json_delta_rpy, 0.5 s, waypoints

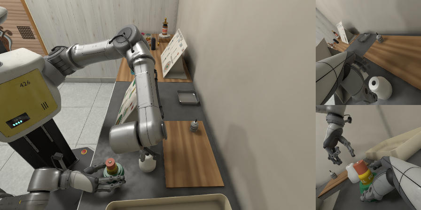R 503 48 33, 21 90 -39, 97 -17 14, 94, tips 13 18 138, 26 126 129, 7 130 132, -15 105 132. L 616 157 126, 0 -1 -100, 17 -99 1, 71, tips 11 -7 134, 26 -95 136, 7 -94 135, -11 -43 71. Camera 803 -127 668, -36 65 -67, 85 52 4

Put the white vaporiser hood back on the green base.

{"right": {"position": {"x": 0.6, "y": -0.2, "z": -2.5}, "rotation": {"roll": -0.2, "pitch": 0.0, "yaw": 0.1}, "grip": 0.76, "thumb": {"thumb_x": 3.0, "thumb_y": 18.5, "thumb_z": -1.5}, "index": {"index_x": 0.1, "index_y": 1.5, "index_z": -1.3}, "middle": {"middle_x": -0.1, "middle_y": 0.2, "middle_z": -0.1}, "ring": {"ring_x": 2.1, "ring_y": -18.0, "ring_z": 0.8}}, "left": {"position": {"x": -2.1, "y": 1.1, "z": -36.5}, "rotation": {"roll": 0.6, "pitch": 0.0, "yaw": 0.3}, "grip": 0.59, "thumb": {"thumb_x": 1.0, "thumb_y": -6.0, "thumb_z": 0.0}, "index": {"index_x": 0.0, "index_y": 4.8, "index_z": 0.0}, "middle": {"middle_x": 0.0, "middle_y": 6.5, "middle_z": 0.0}, "ring": {"ring_x": 0.0, "ring_y": -0.5, "ring_z": -0.6}}}
